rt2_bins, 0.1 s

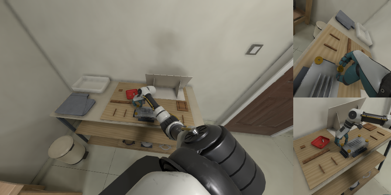R 543 -351 79, 0 -1 -100, 84 54 -1, 31, tips 15 23 124, 23 70 125, 6 70 125, -10 40 66, -22 40 59. Base. Head -39 45. Camera 54 -56 760, 54 -44 -71, -63 -78 0

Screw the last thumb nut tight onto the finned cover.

0 128 128 128 127 128 155 172 128 128 128 128 128 128 128 128 128 128 128 128 129 127 129 128 128 128 128 128
